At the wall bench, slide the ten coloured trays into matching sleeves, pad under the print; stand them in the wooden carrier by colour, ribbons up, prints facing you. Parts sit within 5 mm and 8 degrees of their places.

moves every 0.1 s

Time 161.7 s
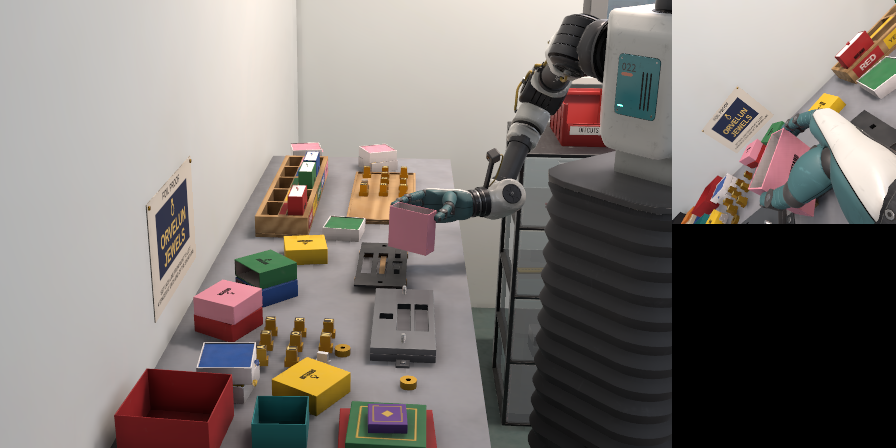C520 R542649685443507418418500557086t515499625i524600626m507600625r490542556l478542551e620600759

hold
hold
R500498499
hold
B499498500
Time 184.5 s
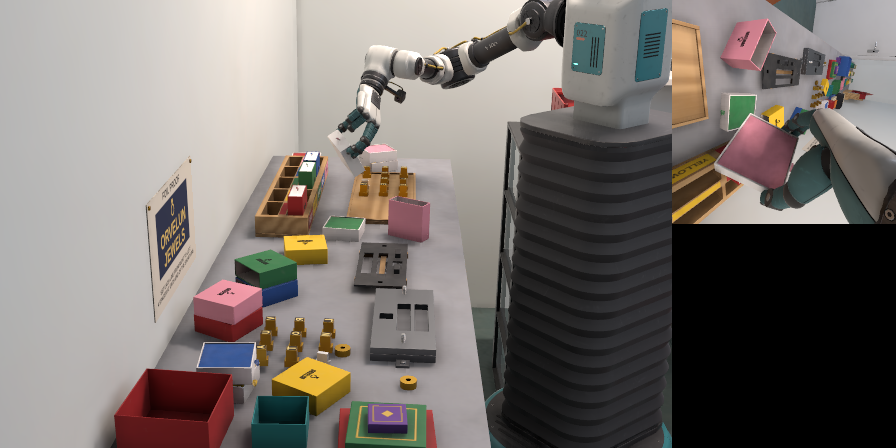C520 R508633765428568485542525413080t515501624i524596626m506595625r489543556l478542551e581604851

R545497458495468511500
R548499462493471509500
R550502465491473507500
R550506471490477502500
R545510477490482498500t499515501r500501500
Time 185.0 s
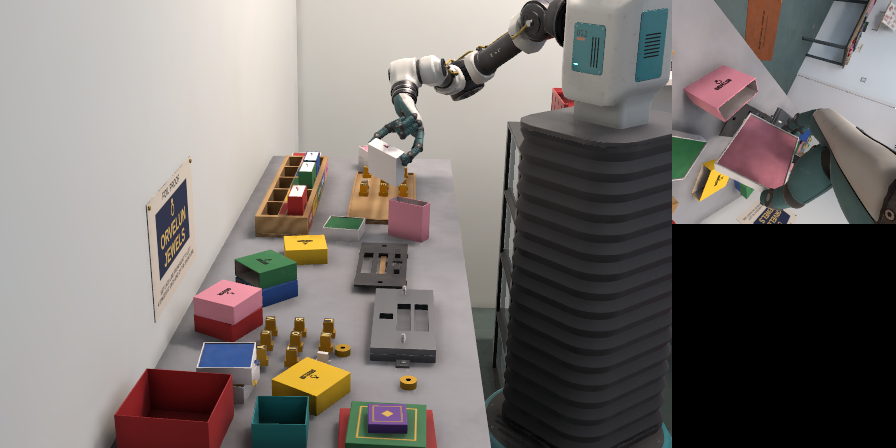C520 R533633745437553442576524440080t515501624i524596626m506595625r489543556l478542551e587611850

R536512485492489495500
R524511491495494494500
R513506496497497495500
hold
hold
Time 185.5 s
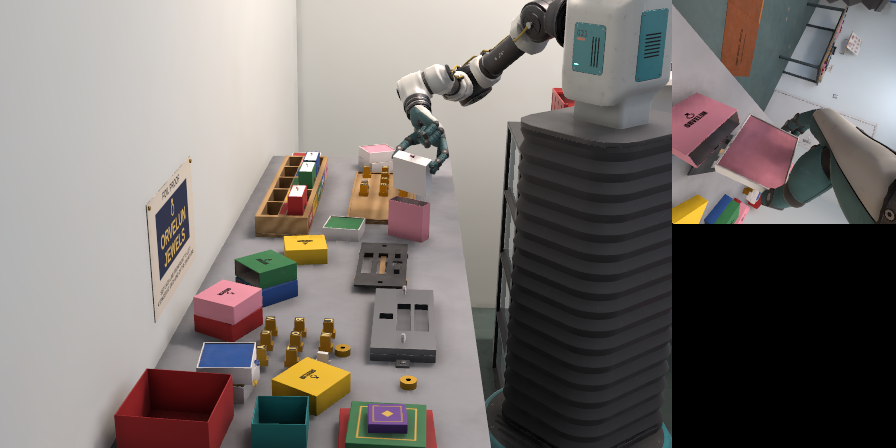C520 R545637740448551431584513447080t514501625i524596626m506596625r490543556l478542551e591614851

hold
R500499498
Rt501515500
R498501498501500500500
R494503499502501500500
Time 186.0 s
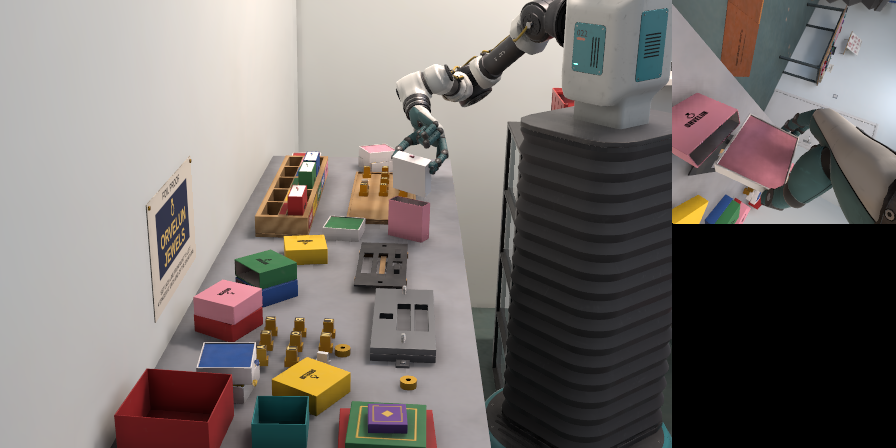C520 R544637740449551431584513447080t515501625i524596626m506596625r490543556l478542551e592615850

R494505499502501500500
R497507498
R500509498501500500500
R501508499
R501505499
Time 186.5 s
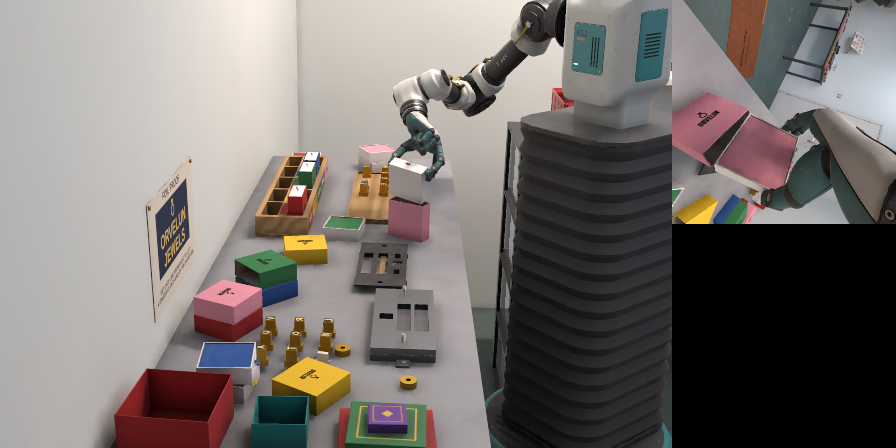C520 R542642740448553433583514447080t515501624i524596626m506596625r490543556l478542551e594620846

R500503497
R500501494
R500500493
R501499494499500500500
R501499496497501502500
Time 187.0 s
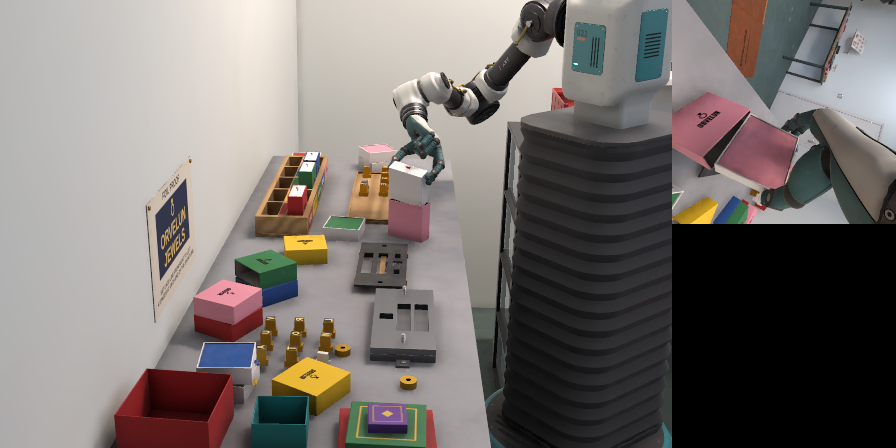C520 R542643739448553433583514447080t515501624i524596626m506596625r490543556l478542551e596625842

R502500499494501503500t502514501
R504502502492500505500
R505503504490500506500
R505504504489500505500
R504506504490500504500
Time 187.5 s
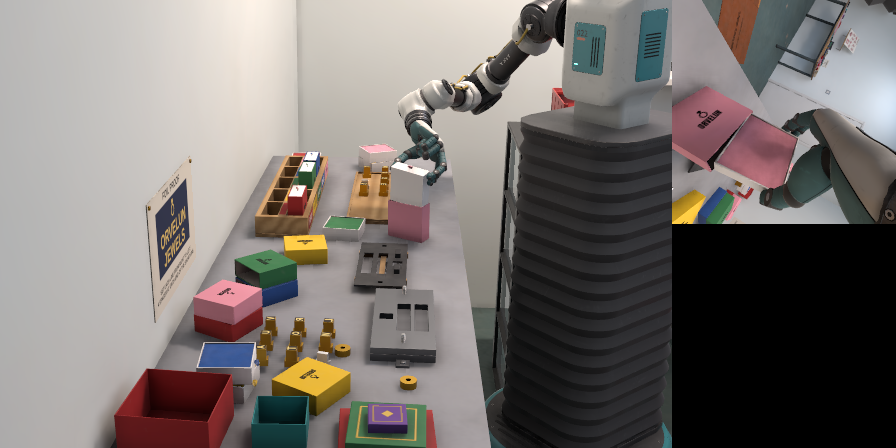C520 R544644740444538426582512444080t516501625i524596626m506595625r490543556l478542551e598619850

R503508504491500503500
R502509504492500500500
R500511506492500498500t499515500
R498510506493500497500
R498509506496500497500
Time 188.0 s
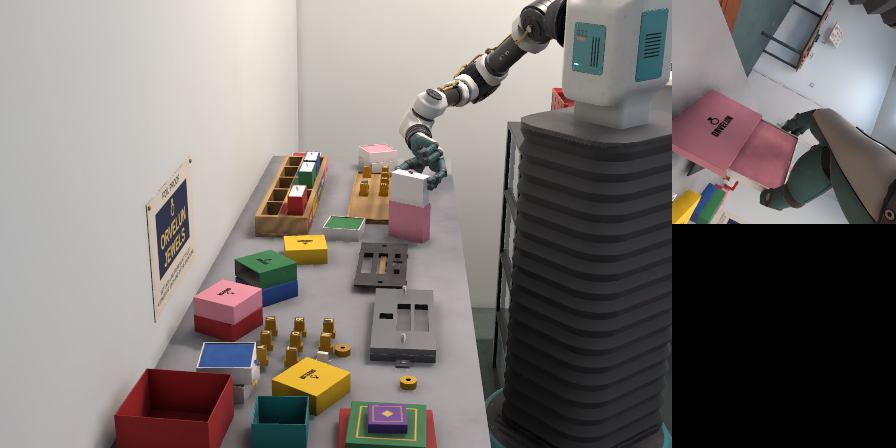C520 R544649743444527422582504442080t515501624i524596626m506595625r490543556l478542551e598613855

R499505503498500498500
R500502500
hold
hold
hold
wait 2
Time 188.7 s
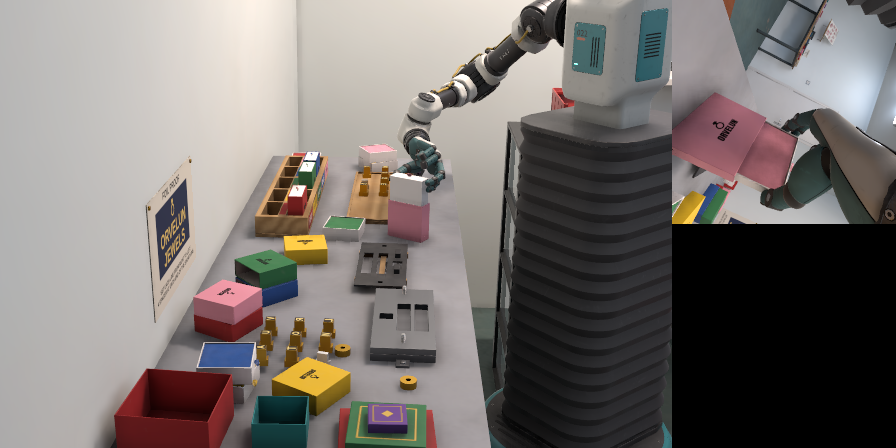C520 R544650744444526421582501442080t515501624i524596626m506595625r490543556l478542551e597613855

R499500498
hold
hold
hold
R500505499
R501511499
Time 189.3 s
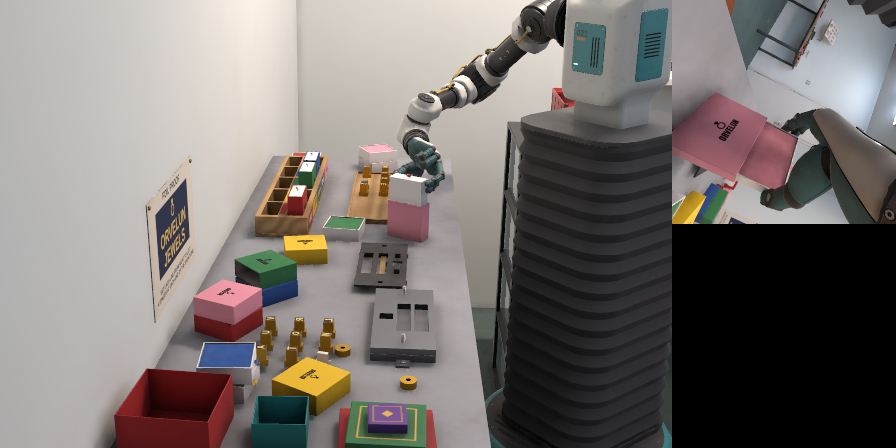C520 R543651744444526421582501442080t515501624i524596626m506595625r490543556l478542551e598614854

R501515498
R501513498t500511501i500494501m500495500
R500508499t500504500i500498500m500498500
Rt500499500i500501500m500501500
Rt500497500i500503500m500503500
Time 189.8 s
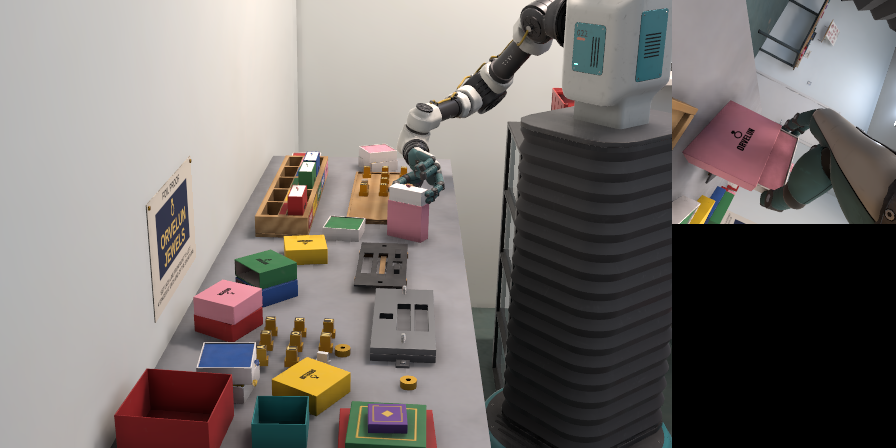C520 R543657744444526421582501442082t515499624i524596626m506596625r490543556l478542551e602619851

Rt500496500i500504500m500505500
Rt500488499i500506500m500510500r500498503l500499501
Rt500490499i500506499m500508500r500499503l501498505
Rr500498507l501499504
Rr500500504
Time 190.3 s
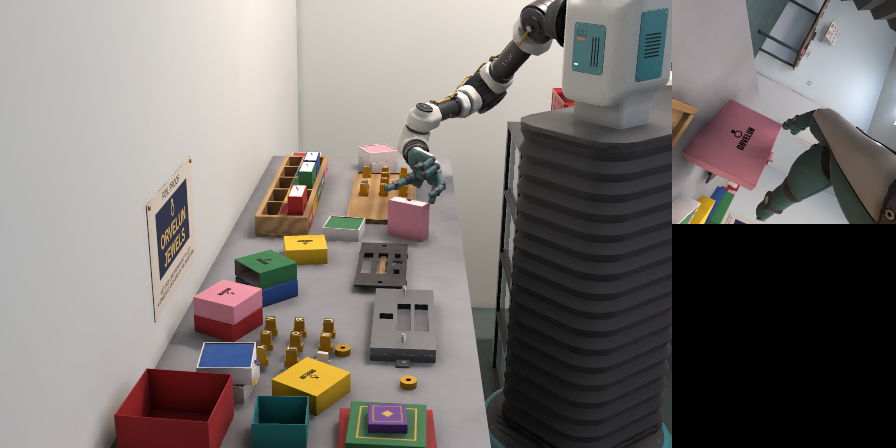C520 R543657744444526421582501442096t515488623i524605625m506606626r490542560l478540555e601619851

Ri500501500r500500503l500500502
Rr500500502
Rr500500502l500500502
Rr500500502
Rr500500502l501500502
hold
Rt500501500r500499501
R500495498l500499501
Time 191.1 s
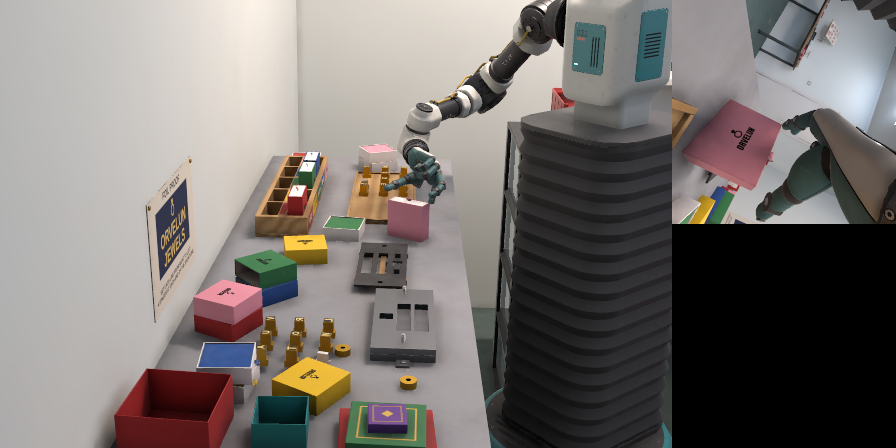C520 R543657744444526421582501442096t515487623i524604625m506607626r490541566l479540559e601619851

R500487498
R501480499501500497500t500513502i500488501m500488500
R501479500502500491500t500516502
R501482500504500485500i500489500m500489500
R499486498506500480500i500492499m500489500
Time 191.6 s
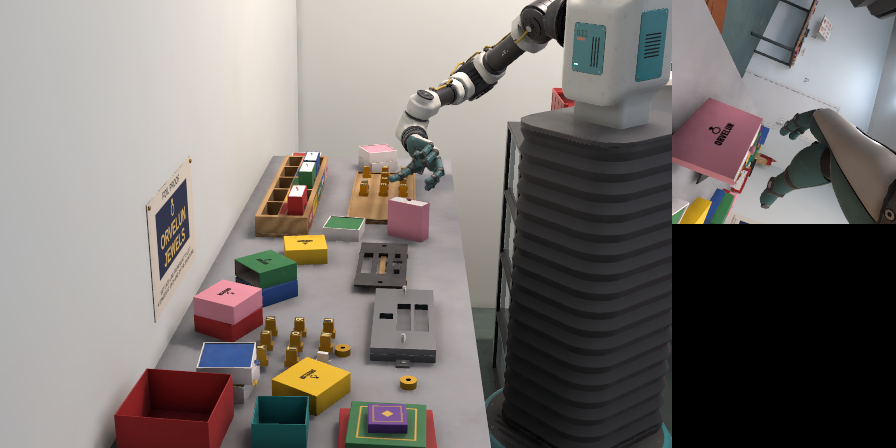C520 R544649745448535422581493442077t515502626i524592626m506595626r490540566l478539560e595610856

R499489497508501478500i500492499m500489499
R499491496509503478500t500501498i500497500m500495500
R499493496510505478500t500503499
R499494496511506479500t500502500i500496500m500497500l501500499
R498494496511507479500t500503500i500497500m500497500l501500500
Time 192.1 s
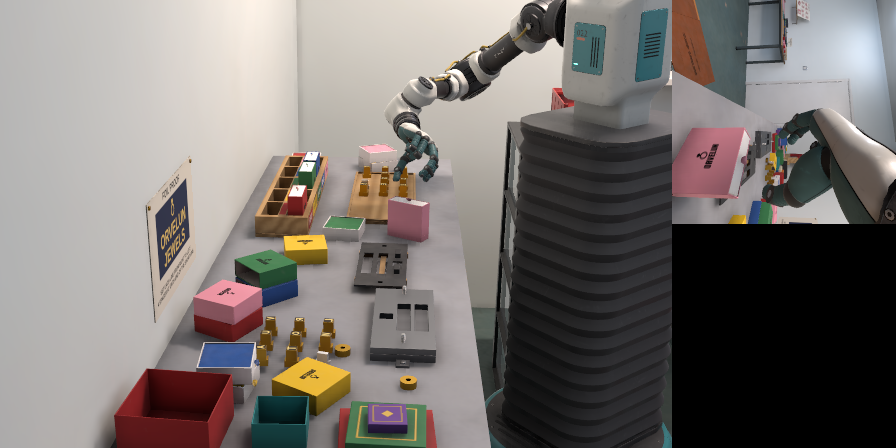C520 R543647744463564433571473435064t515507625i524585626m506586625r490540566l478539559e591612852

R498495496511509479500t500503500i500499500
R498496495512511479500t500510500i499498500m500496500r500500498l500501499
R498496495513513479500t500501500i500499500m500499500r501500500l500501500
R498497495512515479500t500505500i500496500m500497500r500500499l500500499
R498498495512518479500t500497500i500501500m500502500r500500501l500500501
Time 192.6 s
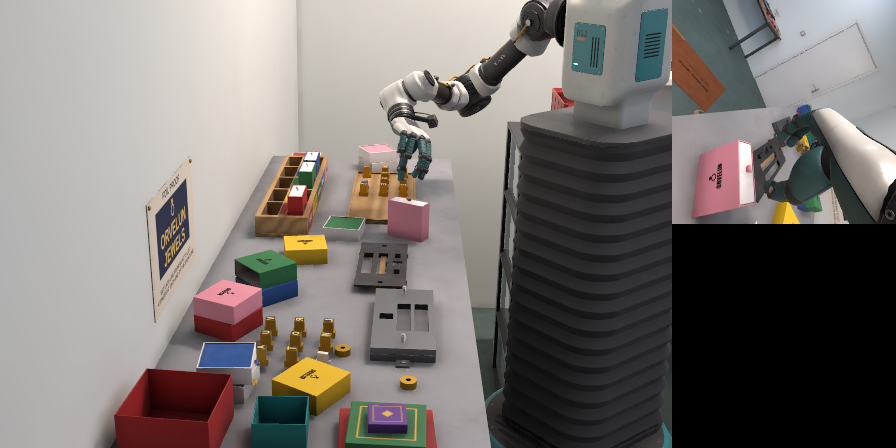C520 R543646743480587455544467417055t515512625i524582626m506582625r490540565l479540559e591621843

R498499495513520478500
R498499495512522478500
R498500495511524479500
R498501496511525480500
R498501496510527481500
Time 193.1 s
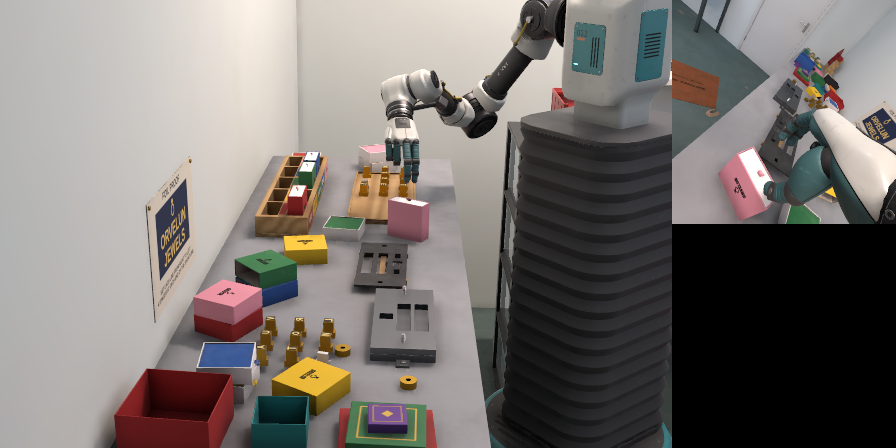C520 R542647742503597478496478403058t515510625i523583626m506583625r490540566l478539560e593632828

R498502497508527482500
R498504497507527483500
R498506498506526485500
R499507498504521488500
R500508498503516491500
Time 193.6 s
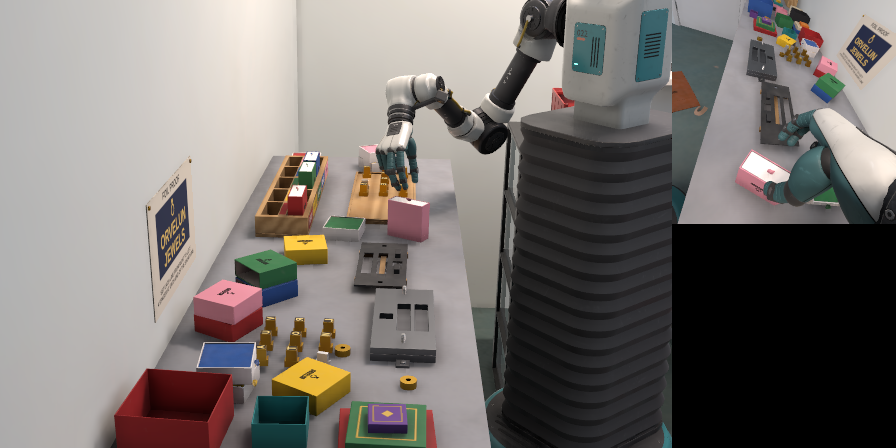C520 R541650741523596483449496414058t515510625i523583626m506583625r490540566l478539560e598639816

R501507499502509495500
hold
R501500499500501500500
hold
hold
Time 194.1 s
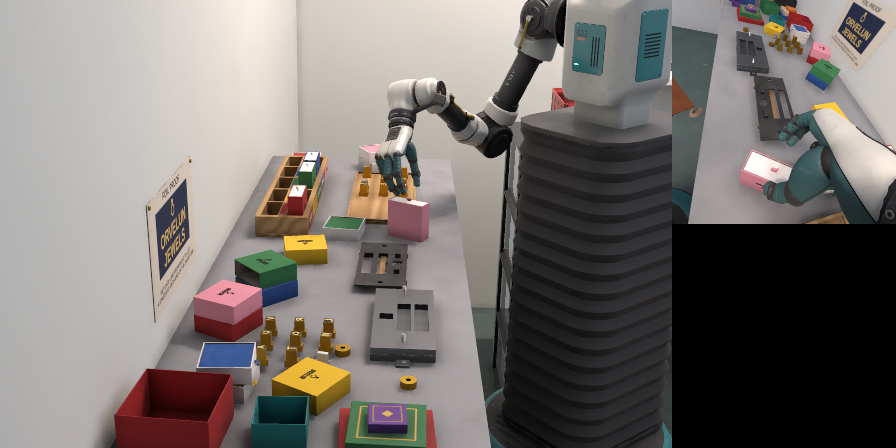C520 R541652741526595482442500419058t515510625i523583626m506583625r490540566l478539560e600640814

hold
hold
R501498500
hold
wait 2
R501506501500499500500t500503500i500499500m500499500
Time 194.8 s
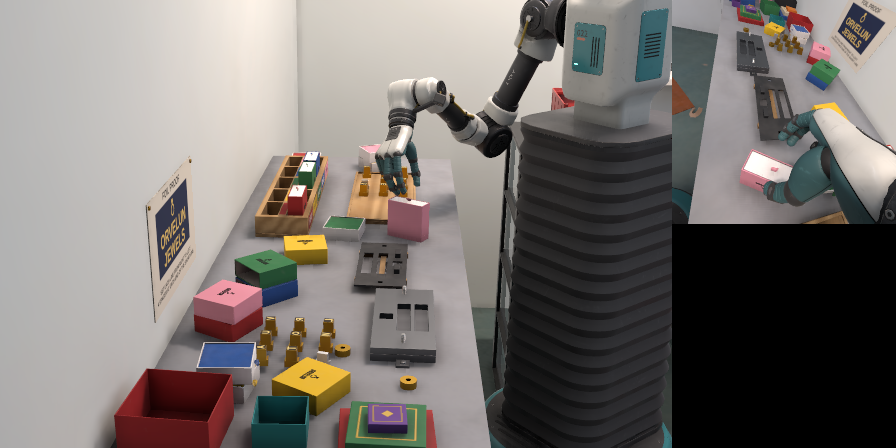C520 R541652741526595482442500419058t515510625i523583626m506583625r490540566l478539560e600640814

R502514502500498501500t500507500i500497500m500496500r500500499l501500499
R502519502t500502500i500499500m500499500r500500501l501500500
R502518501500499500500t500507499i500496499m500496499r500500499l500500499
R501516500t500499500i500499500m500499500r500500501l500500501
R501514499t500498500
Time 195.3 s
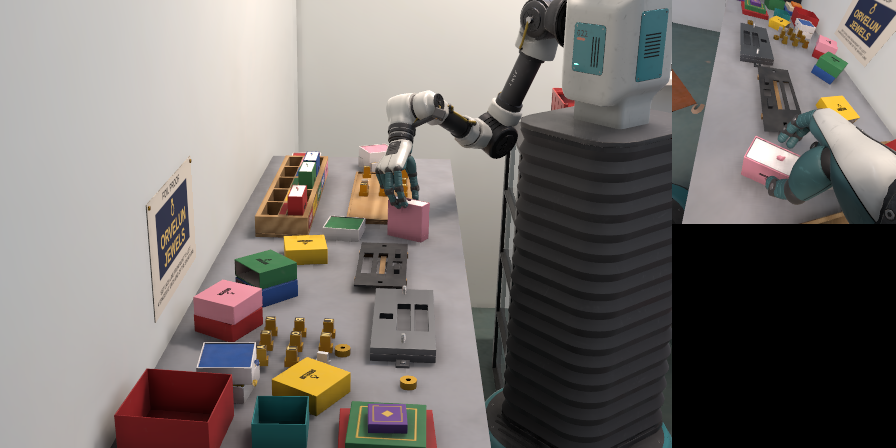C520 R542661743526595482444500417049t515516624i523580625m506580625r490540566l479539559e603641815

R501508499
R501502499
hold
Rt500506500i500494500m500494500
Rt500512500i500488500m500488500
Rt500508500i500492500m500492500
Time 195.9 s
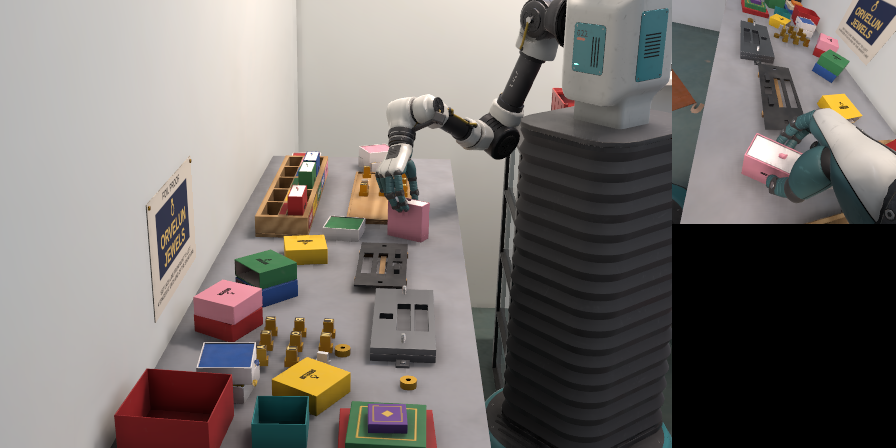C520 R542663742526595482444500417036t515521625i524572626m506572625r490540566l479539560e604641815

Rt500505499i500498499m500498499r500500499l500500499
Rt501509498i500496499m500496499r500500497l500500497
Rt501514497i499493499m500493498
Rr500500497l501500497
Rt501513497i499493498m500493498r500500497l501501498
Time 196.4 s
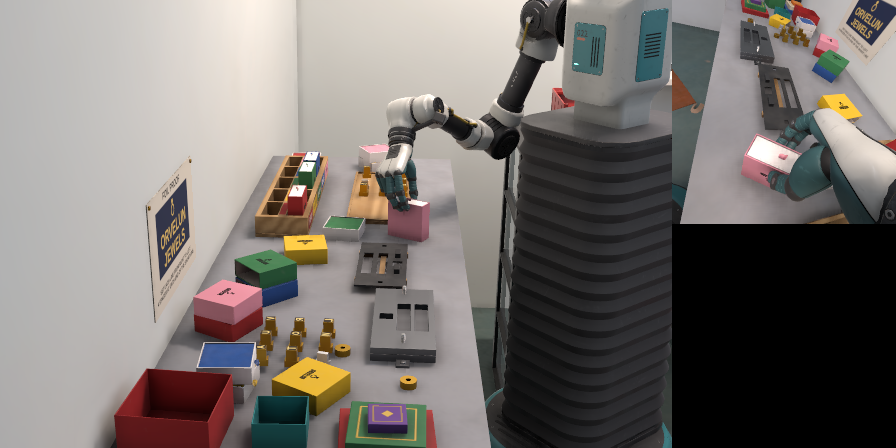C520 R542663742526595482444500417032t515524624i523570625m506570625r490540563l479540557e604641815

Rt501514497i500493498r500500497l501501498
Rr500500497l500500498
Rr500500497l500500498
hold
R501494499i499493499r500501497l500501498
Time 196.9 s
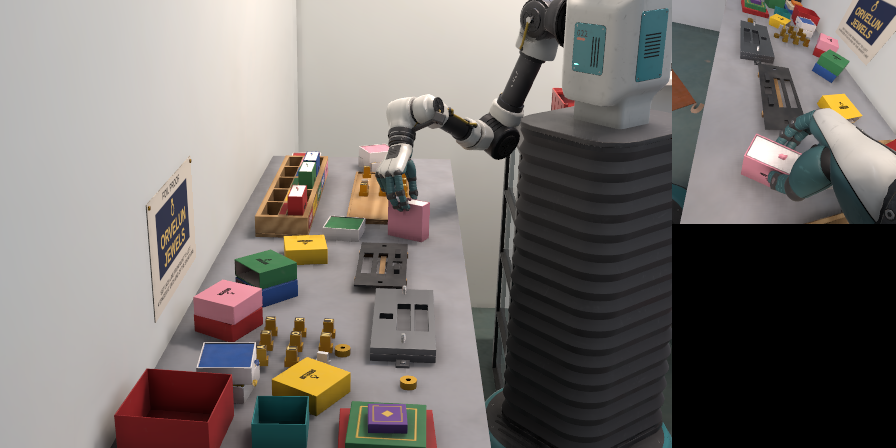C520 R542663742526595482444500417031t515524624i524570625m506570625r490540559l479540554e604641815

R500487499
R495479503500502501500
R487475509500504501500r499501499l500501498
R476473517500507502500
R466473525500509502500
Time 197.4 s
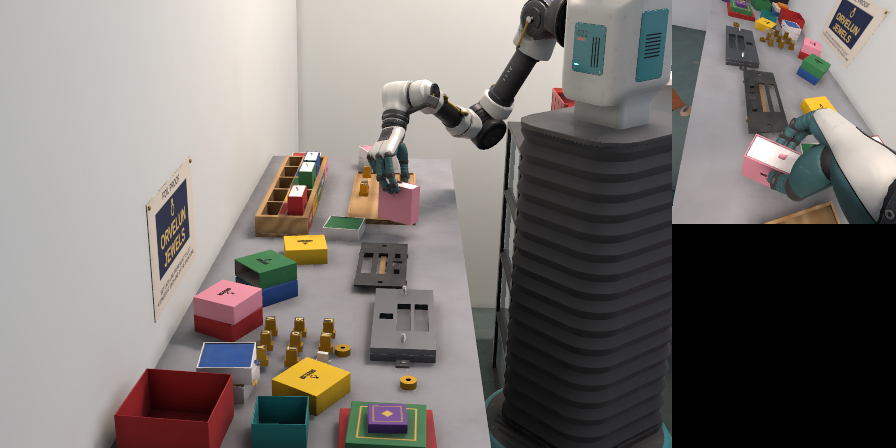C520 R535652747522596481438499422031t515524624i524570625m506570625r490542557l478542551e597636822

R459473530500511503500r500502499
R456475531499513504500
R455478531499513504500
R455479532499513504500
R455479532499513504500
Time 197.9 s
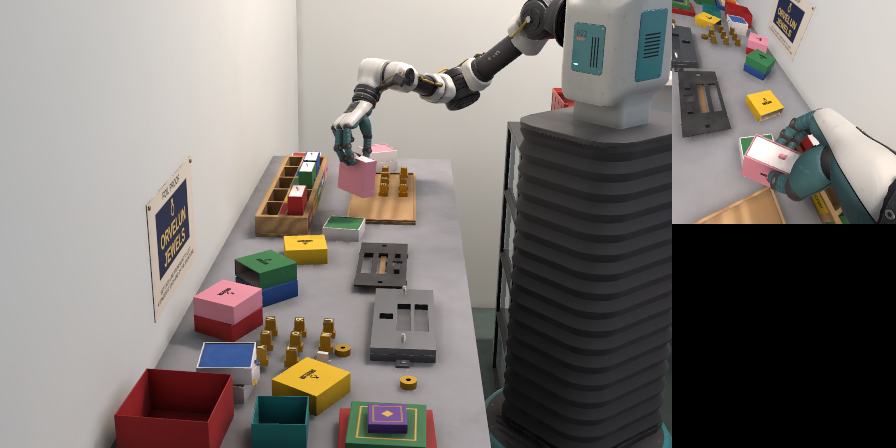C520 R511641764512596475422494437031t515524624i524570625m506570625r490543556l478542551e583615843

R455480532500513504500
R454481532500513504500
R455481532499513504500
R454481533499514504500
R455482532500513504500
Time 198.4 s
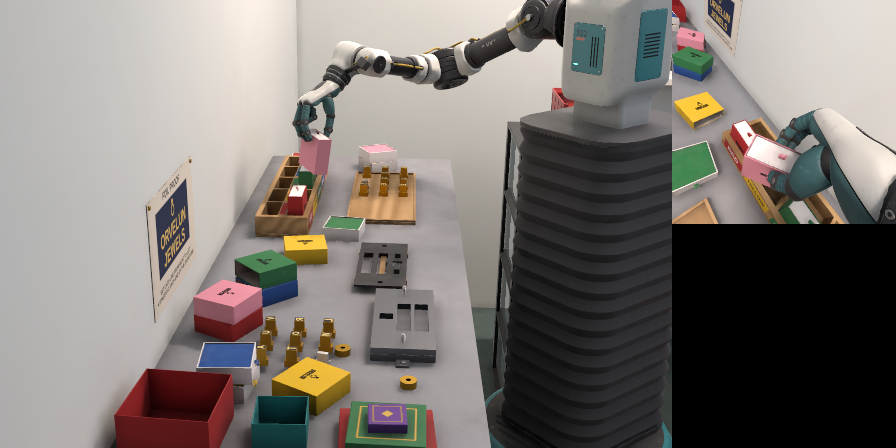C520 R486631781500596473410488457031t515524624i524570625m506570625r490543556l478542551e576603848

R456484531500513503500
R460485528500512503500
R467487523500510503500
R476490517500507503500
R486494510500504502500
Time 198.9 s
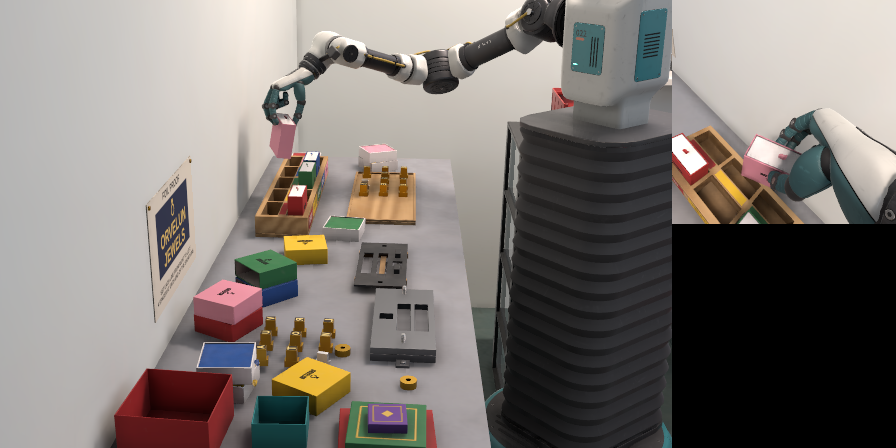C520 R468626794491596473405483473031t515524624i524570625m506570625r490543556l478542551e570604840

R496497503501502501500
hold
R502497499
hold
B500500499
B500500491
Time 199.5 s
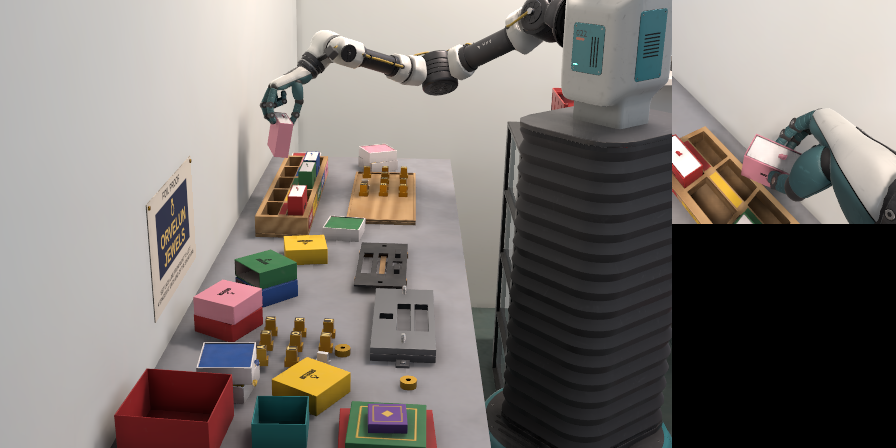C520 R467625795490596474405483474031t515524624i524570625m506570625r490543556l478542551e569604839

B501500475
B502499458
B503499444
B503498436
B503498433
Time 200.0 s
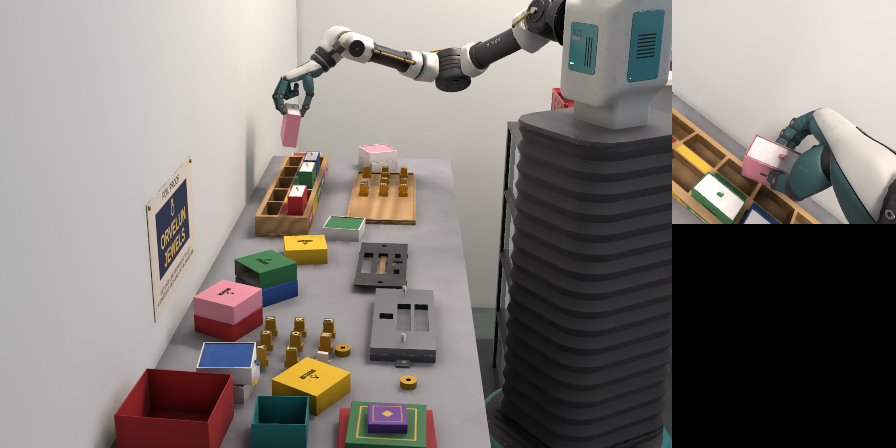C520 R474625824486596476402483490031t515524624i524570625m506570625r490543556l478542551e582604851

B502499437
B502499444
B502499457
B501500474
hold
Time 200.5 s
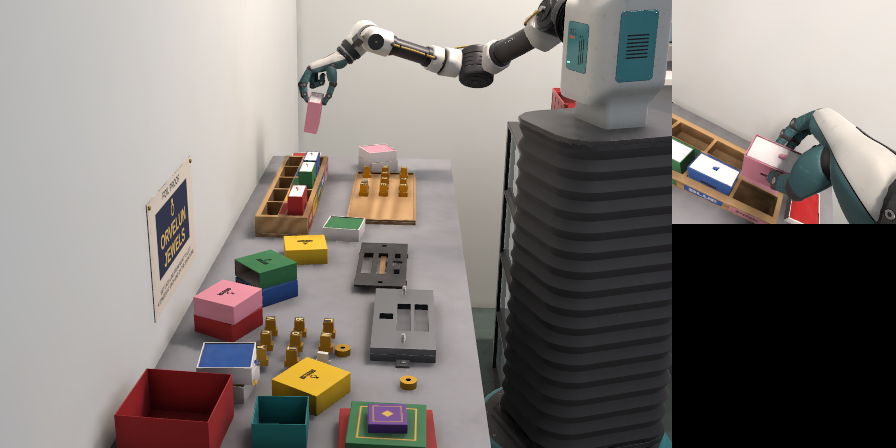C520 R488625856482596478402483507031t515524624i524570625m506570625r490543556l478542551e598604863

hold
hold
hold
hold
R502503500
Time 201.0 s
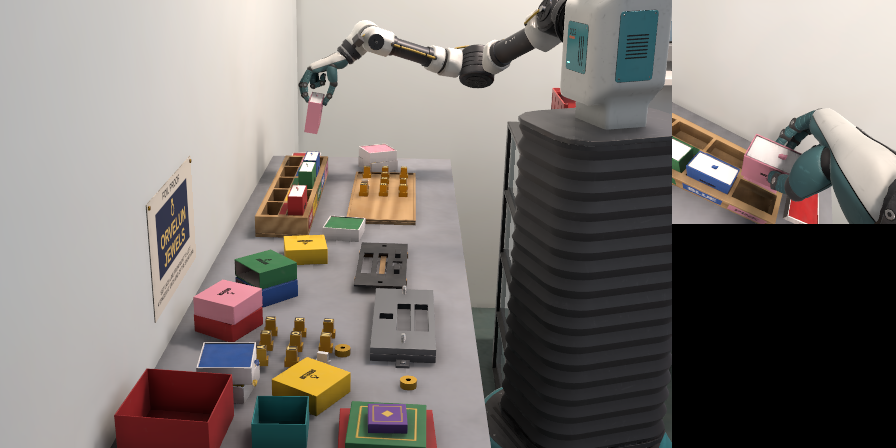C520 R487626856482596478402483507031t515524624i524570625m506570625r490543556l478542551e599604863

R502507500
R502510501
R502510501
R502511501
R502510500499500501500
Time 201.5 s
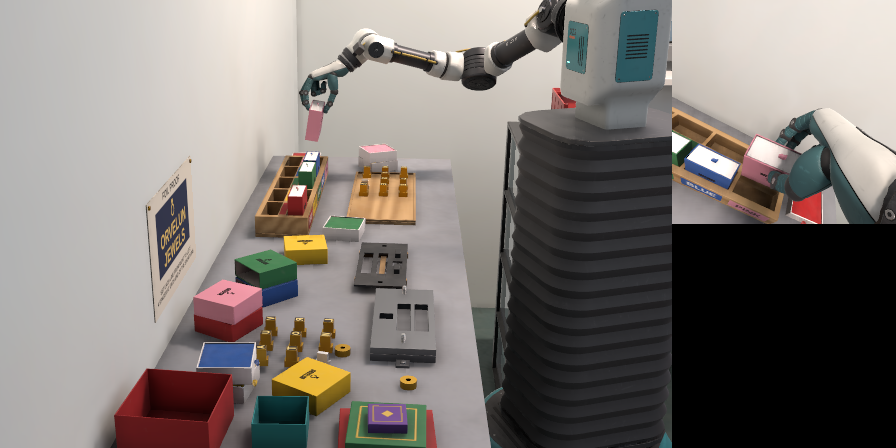C520 R488632857482596478402483507031t515524624i524570625m506570625r490543556l478542551e600606863

R502510500
R502510501
R502509501
R502510501
R502510501
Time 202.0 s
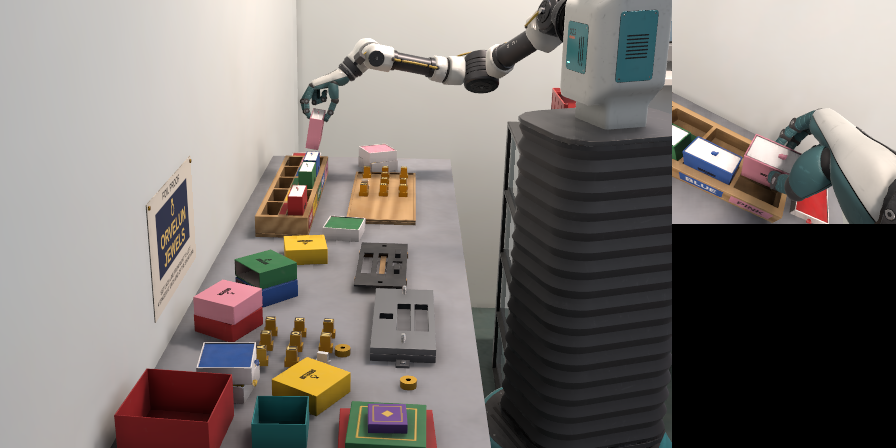C520 R488638857481596478402483507031t515524624i524570625m506570625r490543556l478542551e601608862

R502510501t502513497m500493498
R502509501499501501500
R502510501
R502510501
R502510500
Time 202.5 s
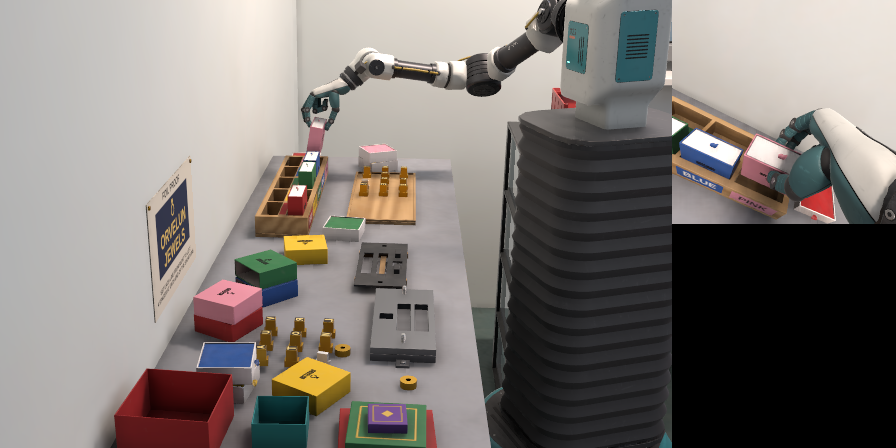C520 R489644858480595477402482508031t516524624i524570625m506570625r490543556l478542551e602610861

R502509499
R502509499
R501507500
R501505499
R502502498
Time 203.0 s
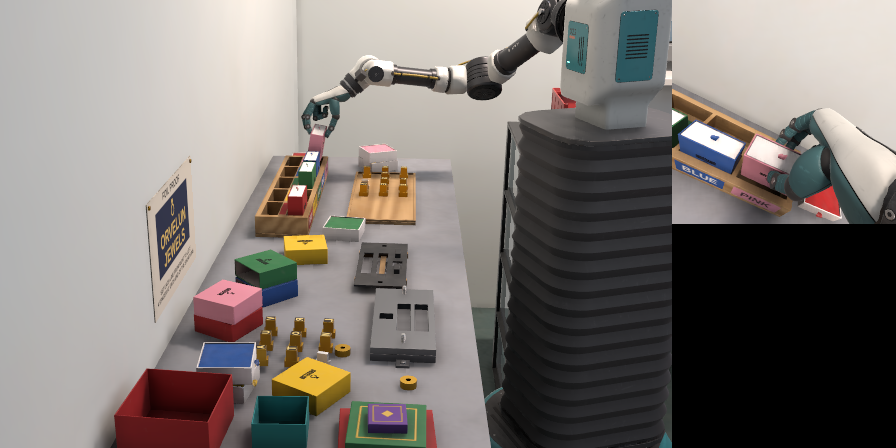C520 R489649858480595477402482508031t516524624i524570625m506570625r490543556l478542551e603612860

R503501497
R503500496500500499500
R502499496500500498500
R498500499499500496500
R495501501498500494500
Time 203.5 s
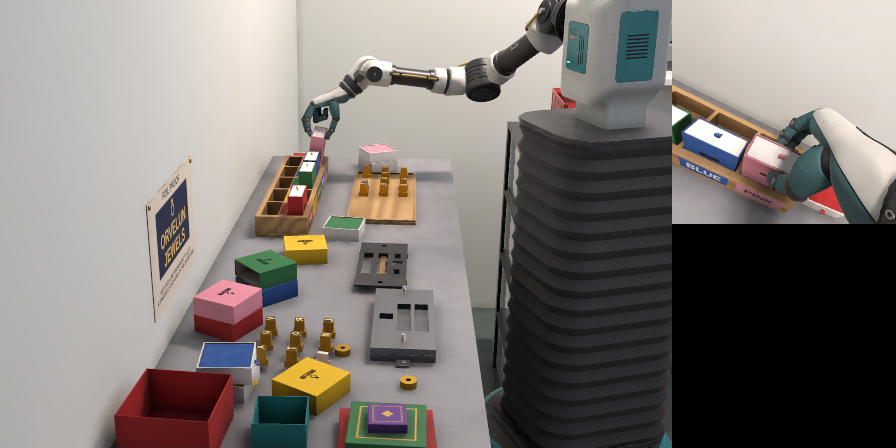C520 R489650858484596476401486509031t516524624i524570625m507570625r490543556l478542551e601613858

R494505503496500492500
R494507503495499491500
R495510504495499493500
R496512503496500495500
R499514501
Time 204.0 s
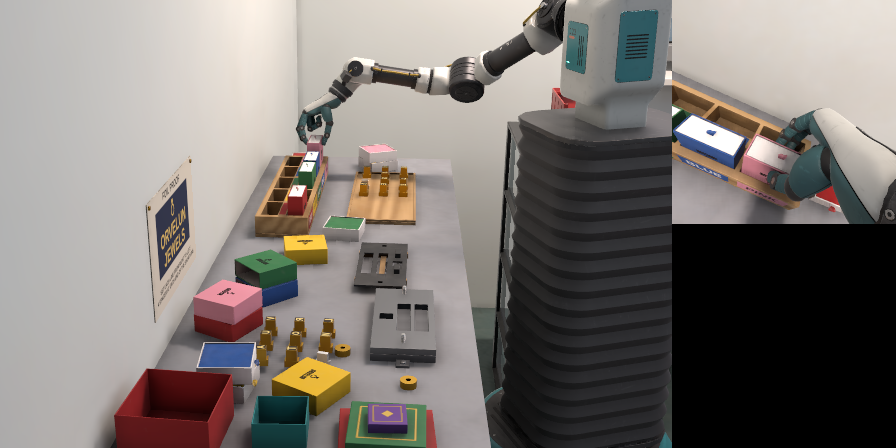C520 R486656859496595468400499508031t516524624i524570625m507570625r490543556l478542551e590611851

R500512500
R502509500500500500500
R502505500
R502502499
hold
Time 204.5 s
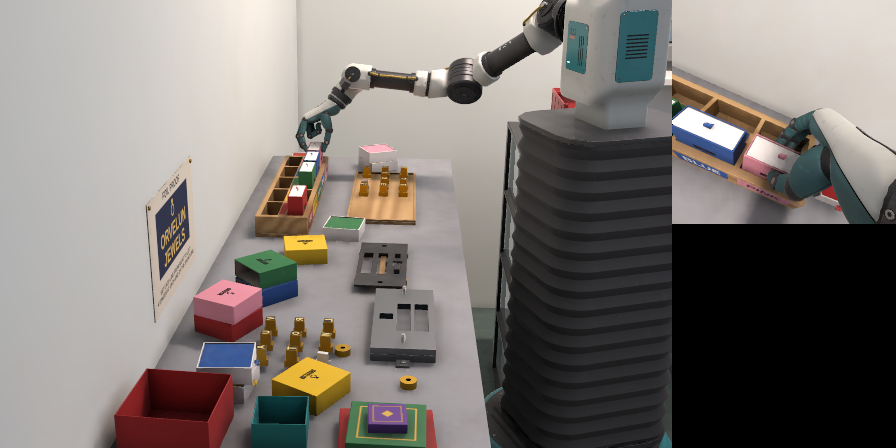C520 R486661860497595468400499508031t516524624i524570625m507570625r490543556l478542551e588612848

Rt500513497
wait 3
Rt500510498i499494498m500495498
Rt500503500i500498500m500498500
Rt500499500i500501500m500501500
Rt500497500i500504500m500503500
Rt500495500i500505500m500505500
Rt500495500i500505500m500506500r500498503l500498504
Rt500497500m500504500r500499503l500499503
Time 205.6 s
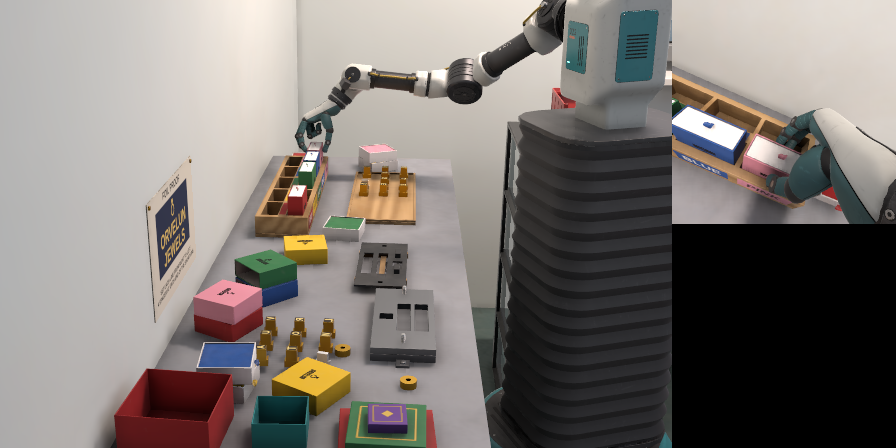C520 R486661860497595468400499508042t516518624i524575625m507575625r490543556l478541551e588612848

Rr500498506l501498506
R502496499t499500500r500499503l501499503
R502490499r500500502l500500502
R501482499t500494500i500506500m500506500r500500502l500500502
R501478497501504496500t500483500i500518500m500517500
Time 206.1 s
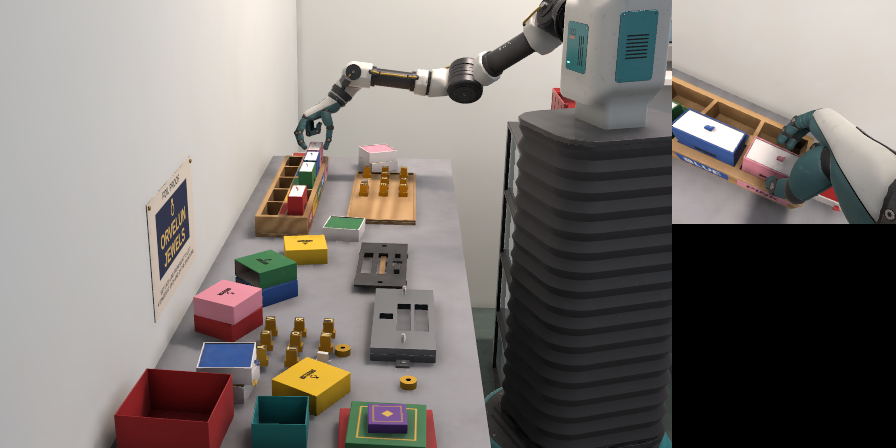C520 R486658860497595468400499509047t515516624i524577625m507578625r490541562l478540556e589611849

R501478495502509492500t501475499i500524500m500528500r500500502
R501482491504515487500t500478499i500520500m500523500r500500502l500500502
R501486489505521484500t500486498r500500502
R502489487507525484500i500505499l501500501
R502491487509527486500r500499501
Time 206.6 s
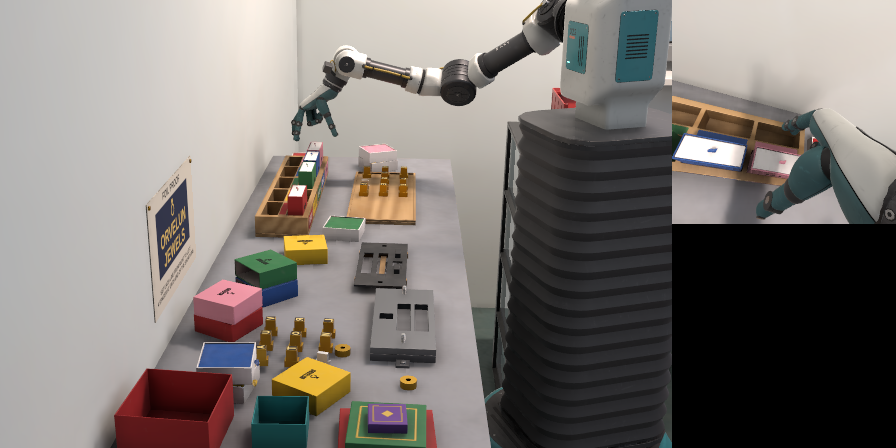C520 R487650856509596473409519538096t515489623i524603625m507606625r490541565l478539559e582612841

R503493487511528489500t500499500r500499501
R503494488512529491500
R504495488513529494500
R503495488515529497500
R503496488515526500500
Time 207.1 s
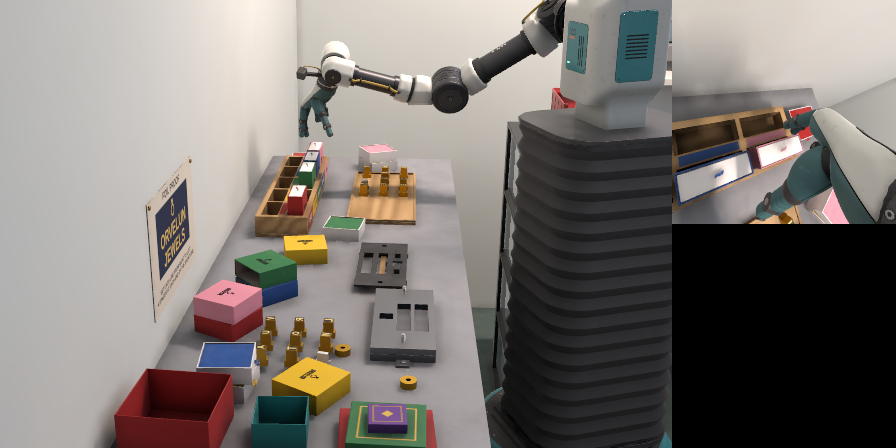C520 R487648851512599488443516581096t515488623i524606624m507606625r490540566l479539559e574613823

R503497489514523502500
R503498492511518502500
R503498494507512502500
R502498497504506501500
hold
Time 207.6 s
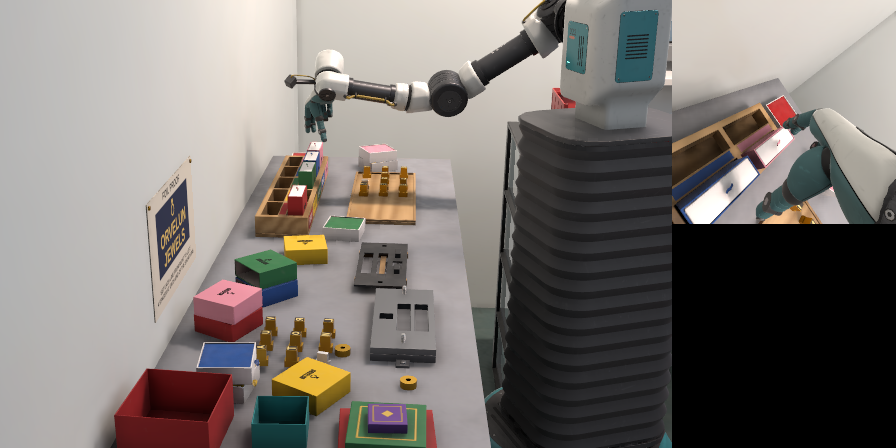C520 R488647848507600502468500595096t515488623i524606624m507606625r490540566l479539559e572613813

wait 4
R502497499
hold
hold
R502498500
hold
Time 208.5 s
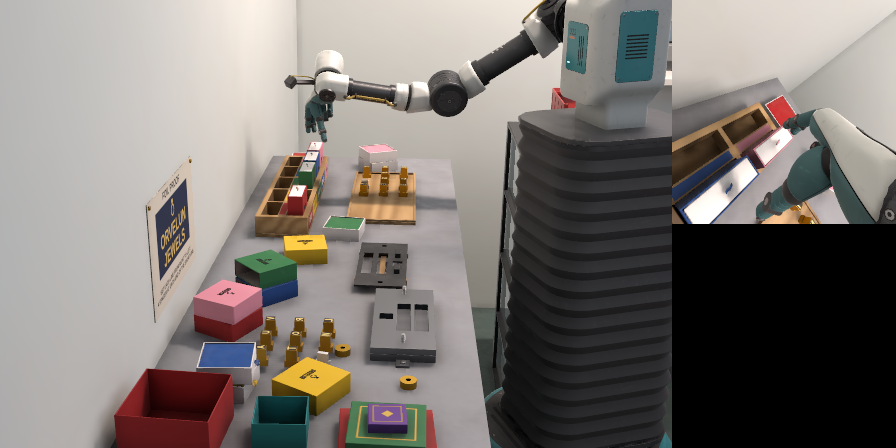C520 R488647848507600502468500595096t515488623i524606624m507606625r490540566l479539559e572613813

R502498499
B501502501
B503507503
B507514506
B512521509
